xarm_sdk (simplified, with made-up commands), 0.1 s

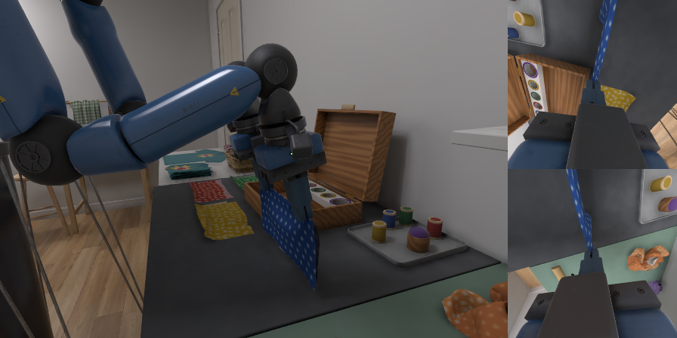R 530 -219 151, 22 4 -97, 96 16 22, 2. L 500 -51 151, 22 4 -97, -96 -16 -22, 2. Base. Camera 398 -643 332, 12 96 -24, 99 -14 -4
right.set_servo_cartesian([529.9, -218.8, 151.0, 167.1, -0.3, 99.6])
right.set_gripper_position(18)
left.set_servo_cartesian([500.4, -51.1, 151.4, -167.1, 0.1, -80.4])
left.set_gripper_position(17)
base.move(0.0, 0.0, 0.0)

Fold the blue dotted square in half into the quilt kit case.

right.set_servo_cartesian([528.6, -219.1, 148.7, 167.0, -0.3, 99.7])
right.set_gripper_position(45)
left.set_servo_cartesian([499.1, -51.3, 149.1, -166.9, 0.1, -80.4])
left.set_gripper_position(39)
base.move(-0.1, -0.1, 0.0)
